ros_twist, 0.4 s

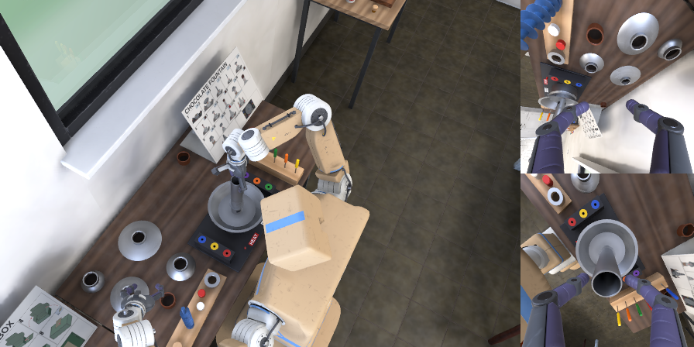R 338 -152 311, 0 0 -100, 82 -58 0, 53, tips 0 -35 146, 0 34 146. L 401 296 268, 32 -56 -77, 87 50 0, 55, tips 0 36 146, 0 -35 146. Base. Camera -33 489 1647, 20 -46 -87, -87 -48 5

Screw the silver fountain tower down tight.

right_twist: {linear: {x: 0.001, y: 0.000, z: 0.000}, angular: {x: 0.00, y: 0.00, z: 0.00}}
right_gripper: {position: 0.043}
right_thumb: {thumb_x: 0.000, thumb_y: 0.014, thumb_z: 0.000}
right_index: {index_x: 0.000, index_y: -0.014, index_z: 0.000}
left_twist: {linear: {x: 0.000, y: 0.000, z: 0.000}, angular: {x: 0.00, y: 0.00, z: 0.00}}
left_gripper: {position: 0.055}
left_thumb: {thumb_x: 0.000, thumb_y: 0.000, thumb_z: 0.000}
left_index: {index_x: 0.000, index_y: 0.000, index_z: 0.000}
cmd_vel: {linear: {x: 0.000, y: 0.000}, angular: {z: 0.000}}
